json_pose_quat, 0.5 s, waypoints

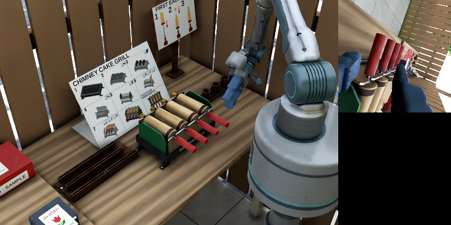R 324 -184 198, 18 91 -37, 9 36 93, 50. Base. Camera -3 1202 1325, 29 -70 -65, -92 -38 0
{"arm": {"position": [0.324, -0.184, 0.198], "rotation": [0.049, 0.085, 0.824, 0.557], "gripper": 0.050}, "base": [0.000, 0.000, 0.000]}

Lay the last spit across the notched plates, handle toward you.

{"done": true}
